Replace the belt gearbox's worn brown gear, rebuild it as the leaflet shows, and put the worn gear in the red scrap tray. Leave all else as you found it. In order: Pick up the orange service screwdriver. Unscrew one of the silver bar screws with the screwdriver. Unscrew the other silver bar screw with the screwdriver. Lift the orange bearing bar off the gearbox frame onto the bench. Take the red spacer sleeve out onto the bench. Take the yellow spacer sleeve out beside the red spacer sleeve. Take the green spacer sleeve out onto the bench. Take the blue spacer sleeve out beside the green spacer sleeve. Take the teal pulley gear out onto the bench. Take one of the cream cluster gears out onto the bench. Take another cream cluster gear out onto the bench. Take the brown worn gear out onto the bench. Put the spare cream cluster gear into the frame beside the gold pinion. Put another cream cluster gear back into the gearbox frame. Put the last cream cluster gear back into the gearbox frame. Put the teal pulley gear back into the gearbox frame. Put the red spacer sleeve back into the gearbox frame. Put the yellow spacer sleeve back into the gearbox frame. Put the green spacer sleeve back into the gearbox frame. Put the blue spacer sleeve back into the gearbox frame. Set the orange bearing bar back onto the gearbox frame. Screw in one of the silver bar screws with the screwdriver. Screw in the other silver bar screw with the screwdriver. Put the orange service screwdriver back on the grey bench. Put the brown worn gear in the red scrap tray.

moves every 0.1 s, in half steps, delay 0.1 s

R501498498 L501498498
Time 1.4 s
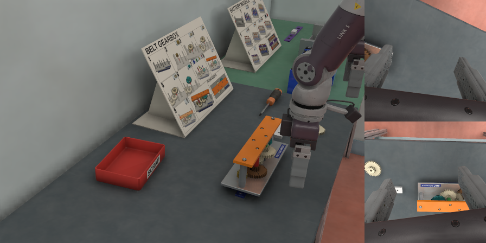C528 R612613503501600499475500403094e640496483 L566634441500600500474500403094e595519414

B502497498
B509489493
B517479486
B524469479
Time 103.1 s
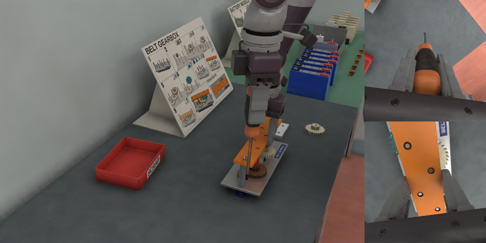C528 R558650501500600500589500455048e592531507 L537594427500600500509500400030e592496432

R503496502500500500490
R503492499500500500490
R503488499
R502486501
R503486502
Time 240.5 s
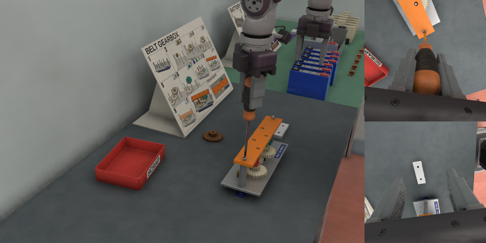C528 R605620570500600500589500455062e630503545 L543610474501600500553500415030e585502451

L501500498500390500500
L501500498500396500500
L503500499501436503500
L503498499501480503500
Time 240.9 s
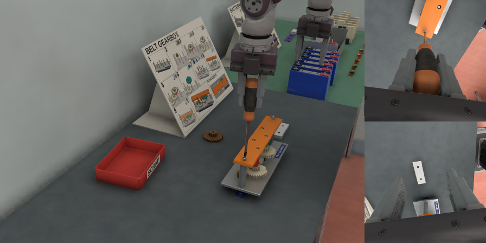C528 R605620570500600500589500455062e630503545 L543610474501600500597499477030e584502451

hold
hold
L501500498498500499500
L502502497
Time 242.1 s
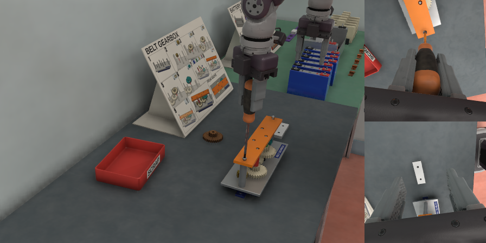C528 R605620570500600500589500455062e630503545 L543612474500600500547500411030e584502451

L501504498500614500500
L501504498500614500500
L501504498500614500500
L501504498500612500500
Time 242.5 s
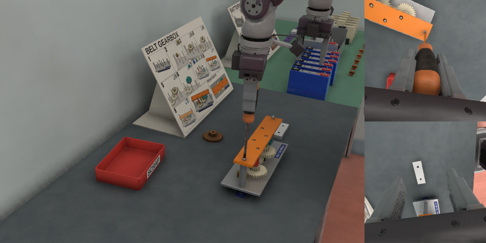C528 R605620570500600500589500455062e630502545 L543612474500600500463500407030e584503451

L501504498500612500500
L501504498500614500500
L501504498500614500500
L501504498500612500500
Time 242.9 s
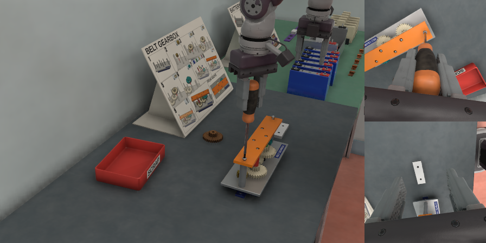C528 R605620570500600500589500455062e630502545 L543612474500600500405500469030e584503451

L501504498500612500500
L502504497500614500500
L504504498500614500500
L504504498500612500500
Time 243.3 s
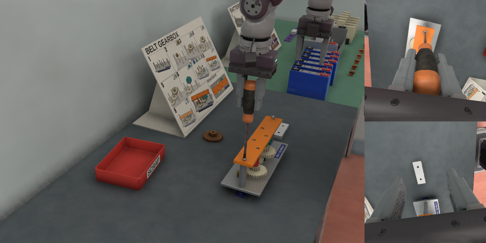C528 R605620570500600500589500455062e630502545 L543612474500600500414500552030e584503451

L503504499500612500500
L502504497500614500500
L502504497501614498500
L502502497500604500500
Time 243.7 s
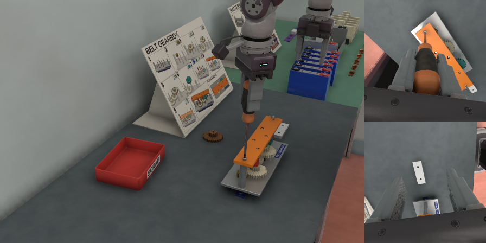C528 R605620570500600500589500455062e630502545 L543612474500600500484500599030e584503451

L503496499500564500500
L501490498500514500500
L501488498500458500500
L502494497500410500500
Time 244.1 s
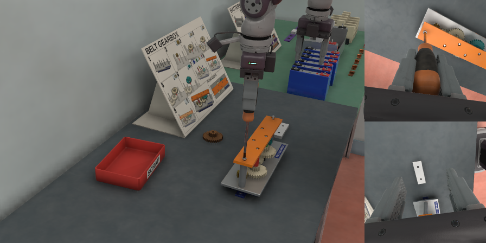C528 R605620570500600500589500455062e630502545 L543611474500600500516500599030e584503451

L502498497500392500500
L501498498498390499500
L501498498498390499500
L501498498499390502500
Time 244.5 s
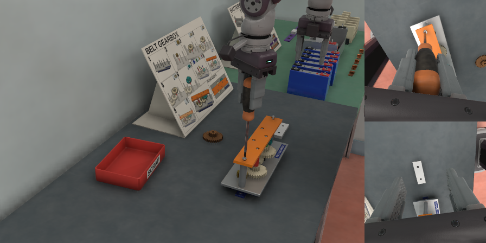C528 R605620570500600500589500455062e630502545 L543610474501600500438501579030e584502451

L502498497499388502500
L504498498500388500500
L504498498500388500500
L501498498500390500500
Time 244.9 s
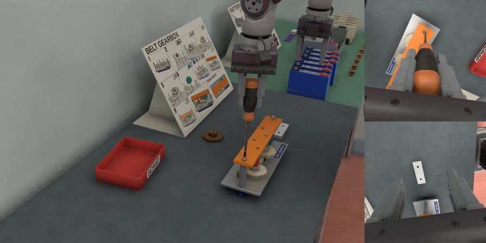C528 R605620570500600500589500455062e630502545 L543610473500600500400500504030e585502450

L501498498500388500500
L504498498500388500500
L504498498500388500500
L503498499500390500500
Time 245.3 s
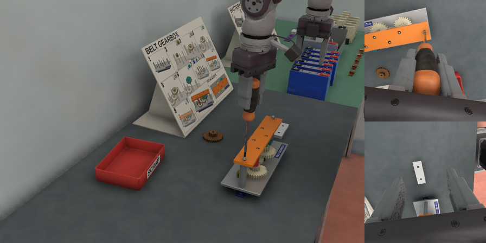C528 R605620570500600500589500455062e630502545 L543610473500600500432500427030e585502450

L503498499500388500500
L503498499500388500500
L501498498500388500500
L501498498500388500500
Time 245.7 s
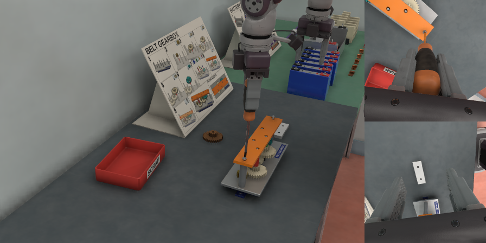C528 R605620570500600500589500455062e630502545 L543610474501600500512500401030e585502451

L503498499500388500500
L503498499499388502500
L503498499499390502500
L503500499500396500500
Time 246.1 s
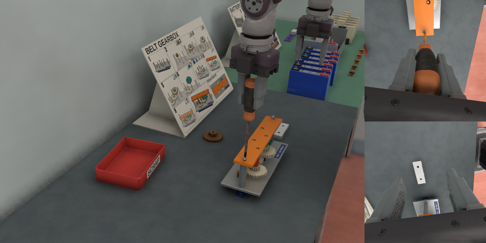C528 R605620570500600500589500455062e630502545 L544610474500600500583499445030e585502451

L501500498500436500500
hold
hold
L503498499500498500500
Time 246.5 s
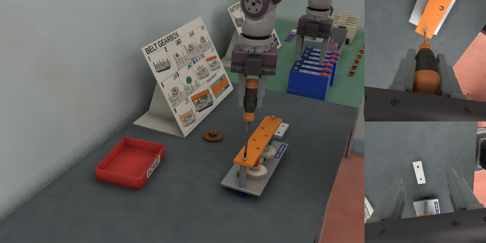C528 R605620570500600500589500455062e630502545 L543611474501600500598499481030e584502451

hold
hold
L501498498502502501500
L501500498
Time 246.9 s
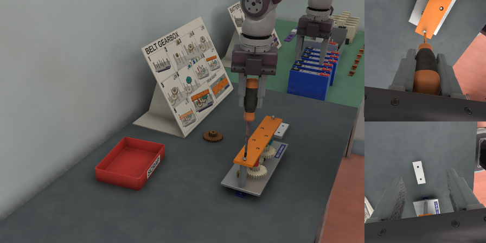C528 R605620570500600500589500455062e630502545 L543611474501600500598499481030e584502451

L502506497
L502508497499508502500
L501506498499548502500
L501504498500590500500
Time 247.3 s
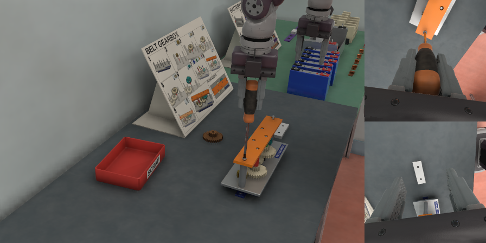C528 R605620570500600500589500455062e630502545 L543612474500600500596500473030e584502451

L499504497500608500500
L499504497500612500500
L501504498500614500500
L501504498500612500500
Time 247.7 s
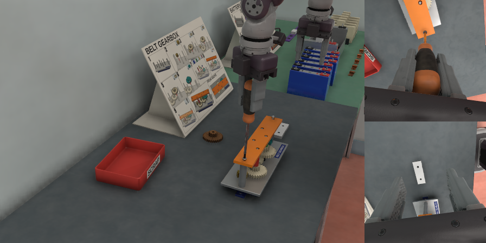C528 R605620570500600500589500455062e630502545 L543612474500600500546500411030e584503451

L501504498500612500500
L501504498500614500500
L501504498500612500500
L501504498500612500500
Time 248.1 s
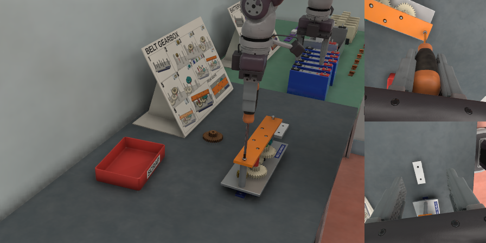C528 R605620570500600500589500455062e630502545 L543612474500600500462500408030e584503451

L501504498500612500500
L501504498500614500500
L501504498502614501500
L501504498502612501500
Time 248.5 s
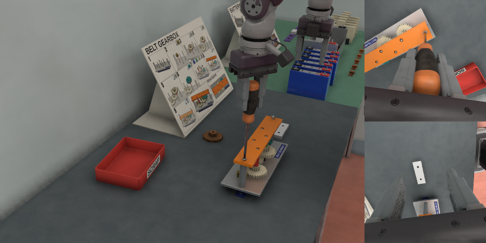C528 R605620570500600500589500455062e630502545 L543612474500600500405500469030e583503451

L501504498500614500500
L501504498500612500500
L503504499500612500500
L503504499499614502500
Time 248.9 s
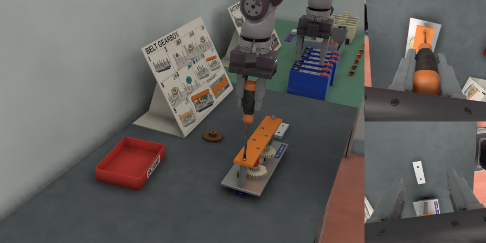C528 R605620570500600500589500455062e630502545 L543612474500600500415500552030e583503451

L503504499502612501500
L501504498502614501500
L501504498500614500500
L501502498500604500500
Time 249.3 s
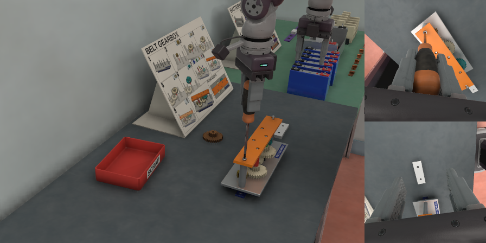C528 R605620570500600500589500455062e630502545 L543612474500600500485500599030e583502451

L501496498500564500500
L501488498500516500500
L501488498502456501500
L502494497500410500500
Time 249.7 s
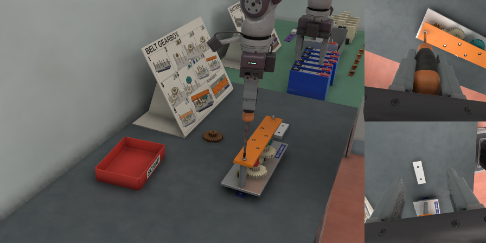C528 R604620570500600500589500455062e630502545 L543611474500600500517500599030e584502451

L502498497500392500500
L501498498500390500500
L501498498500388500500
L501498498500388500500
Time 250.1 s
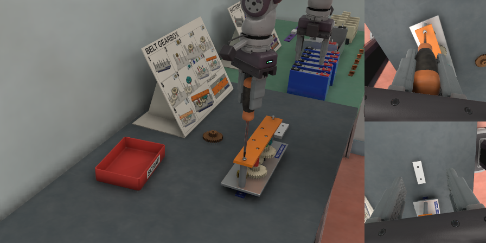C528 R605620570500600500589500455062e630502545 L543610474500600500439500579030e584502451

L502498497500390500500
L504498498500388500500
L504498498500388500500
L501500498500390500500
